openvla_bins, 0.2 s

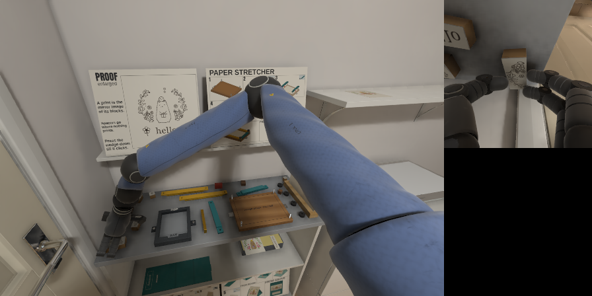R -413 354 653, -45 83 34, 20 47 -86, 26, tips 0 -27 159, 15 23 160, -15 19 160. Base. Head -16 28. Camera 643, 0 -88 -47

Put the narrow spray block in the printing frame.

128 128 128 128 128 128 43 128 128 128 128 128 128 128 126 128 128 128 128 128 128
